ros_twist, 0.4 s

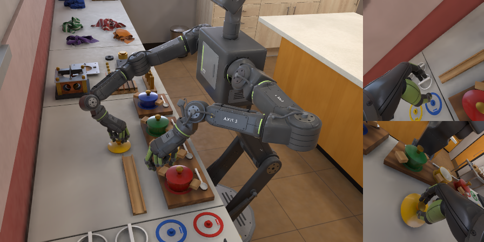R 475 -68 47, 0 0 -100, -95 31 0, 24, tips 15 27 125, 24 66 126, 6 66 126, -10 40 66, -21 39 59. L 385 337 228, -1 0 -100, -100 1 1, 42, tips 15 -18 124, 24 -75 125, 6 -76 125, -10 -40 66, -21 -39 60. Base. Camera 599 1097 936, -28 -78 -56, -95 31 4

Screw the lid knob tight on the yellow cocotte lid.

right_twist: {linear: {x: -0.001, y: -0.001, z: -0.011}, angular: {x: 0.00, y: 0.00, z: -0.16}}
right_gripper: {position: 0.005}
right_thumb: {thumb_x: 0.004, thumb_y: 0.041, thumb_z: -0.015}
right_index: {index_x: -0.002, index_y: -0.021, index_z: -0.007}
right_middle: {middle_x: -0.001, middle_y: -0.022, middle_z: -0.009}
right_ring: {ring_x: 0.000, ring_y: 0.000, ring_z: -0.013}
right_little: {little_x: 0.001, little_y: 0.001, little_z: -0.011}
left_twist: {linear: {x: 0.000, y: 0.000, z: 0.000}, angular: {x: 0.00, y: 0.00, z: 0.00}}
left_gripper: {position: 0.042}
left_thumb: {thumb_x: 0.000, thumb_y: 0.000, thumb_z: 0.000}
left_index: {index_x: 0.000, index_y: 0.000, index_z: 0.000}
left_middle: {middle_x: 0.000, middle_y: 0.000, middle_z: 0.000}
left_ring: {ring_x: 0.000, ring_y: 0.000, ring_z: 0.000}
left_little: {little_x: 0.000, little_y: 0.000, little_z: 0.000}
cmd_vel: {linear: {x: 0.000, y: 0.000}, angular: {z: 0.000}}
